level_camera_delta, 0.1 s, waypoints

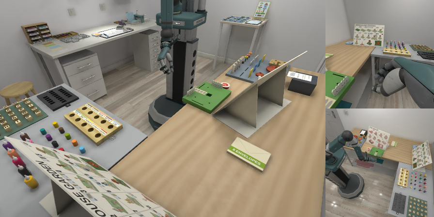R 32 439 906, 42 79 -45, -73 0 -68, 14, tips 15 32 125, 24 61 126, 7 62 126. Base. Camera 1357, -1 62 79, 100 2 0

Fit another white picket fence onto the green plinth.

R501500500500499500501t500499500i500500500m500501500 B509501617
